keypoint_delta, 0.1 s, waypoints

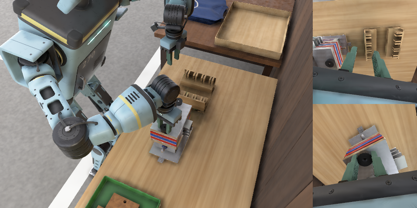R 14 815 570, -1 100 -1, -77 0 63, 29. L 55 732 861, 1 100 0, 66 0 75, 36. Base. Camera 1005, -2 77 64, 100 2 0

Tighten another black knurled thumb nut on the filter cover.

R501500500494500504503499495 L500500500500500500500500501 B500500500
